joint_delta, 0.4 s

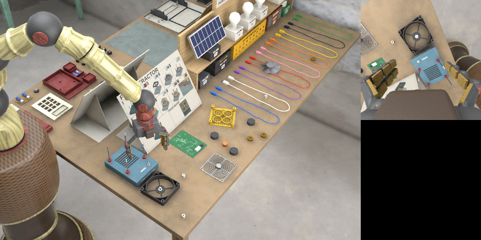R joints 38 18 33 89 0 40 63, 479 -350 959, -1 0 -100, -98 18 1, 132. Torso joints 278. Base. Camera -102 -1406 2323, 41 58 -70, 82 -58 0

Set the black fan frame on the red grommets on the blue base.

R537570499443504485284500 B500500500
